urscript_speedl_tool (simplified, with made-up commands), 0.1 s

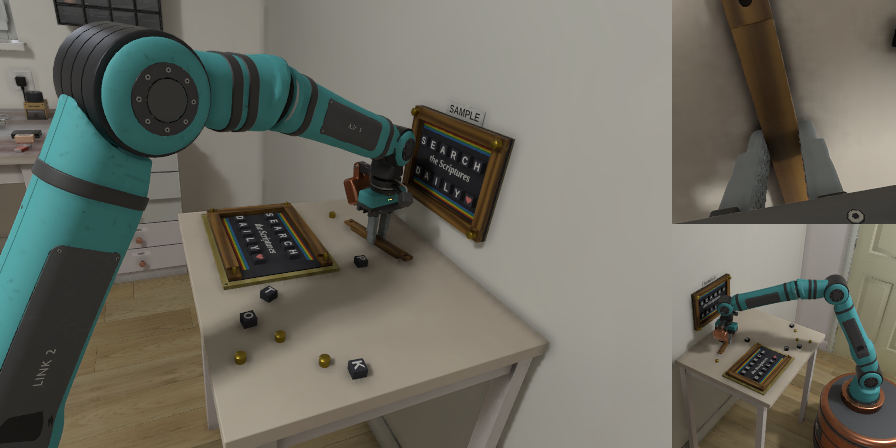R 138 450 847, 0 100 0, -78 0 -62, 24. Camera 1246, 4 45 89, 100 -9 0

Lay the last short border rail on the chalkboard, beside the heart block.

speedl(in_tool([0.006, -0.001, -0.120, 0.00, 0.00, 0.00]), a=5)
rq_move(255)
